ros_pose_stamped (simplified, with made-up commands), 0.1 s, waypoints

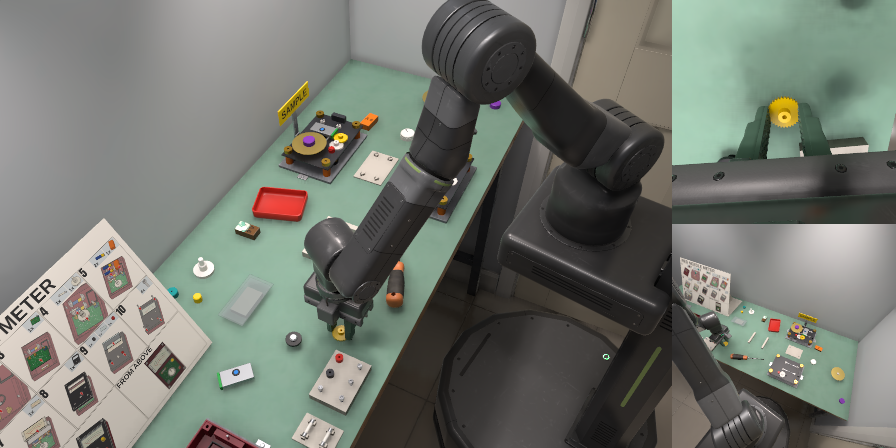R 317 433 18, 0 0 -100, -99 -14 0, 26. Base. Camera -84 889 947, 45 -51 -73, -79 -61 -5
pose: {position: {x: 0.3170, y: 0.4332, z: 0.0178}, orientation: {x: 0.755, y: -0.655, z: 0.001, w: 0.002}}
gripper: {position: 0.0264}
base: {forward: 0.0000, left: 0.0000, turn_left: 0.000}

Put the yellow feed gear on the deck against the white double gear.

pose: {position: {x: 0.3167, y: 0.4324, z: 0.0176}, orientation: {x: 0.755, y: -0.655, z: 0.001, w: 0.001}}
gripper: {position: 0.0074}
base: {forward: -0.0001, left: 0.0002, turn_left: 0.000}
